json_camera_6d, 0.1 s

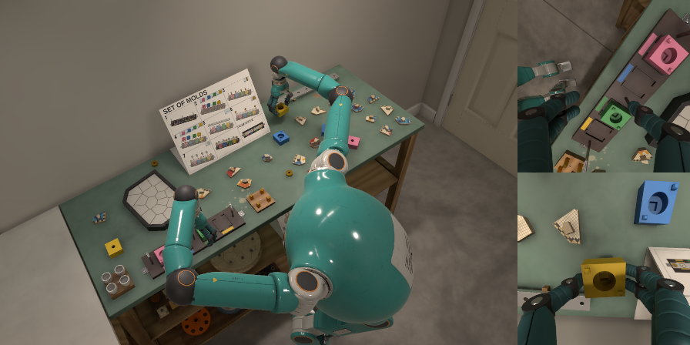R 99 -293 1915, 7 64 76, -77 52 -37, 50, tips 0 -33 145, 12 34 147, -12 34 147. L -205 222 1461, 7 64 76, -91 -27 31, 68, tips 0 43 145, 12 -42 147, -12 -42 147. Base. Camera 1354, -7 -64 -76
{"right": {"position": [0.099, -0.293, 1.915], "rotation": [0.633, 0.563, -0.531, -0.771, 0.521, -0.367], "gripper": 0.050, "thumb": [0.000, -0.033, 0.145], "index": [0.012, 0.034, 0.147], "middle": [-0.012, 0.034, 0.147]}, "left": {"position": [-0.205, 0.222, 1.461], "rotation": [-0.408, 0.717, -0.565, -0.911, -0.274, 0.310], "gripper": 0.068, "thumb": [0.000, 0.043, 0.145], "index": [0.012, -0.042, 0.147], "middle": [-0.012, -0.042, 0.147]}, "base": [0.000, 0.000, 0.000]}

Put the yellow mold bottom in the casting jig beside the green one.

{"right": {"position": [0.096, -0.248, 1.878], "rotation": [0.790, 0.427, -0.439, -0.608, 0.633, -0.478], "gripper": 0.035, "thumb": [0.000, -0.006, 0.136], "index": [0.012, 0.011, 0.141], "middle": [-0.012, 0.011, 0.141]}, "left": {"position": [-0.205, 0.223, 1.461], "rotation": [-0.408, 0.717, -0.566, -0.911, -0.274, 0.309], "gripper": 0.069, "thumb": [0.000, 0.043, 0.145], "index": [0.012, -0.042, 0.147], "middle": [-0.012, -0.042, 0.147]}, "base": [0.000, 0.000, 0.000]}
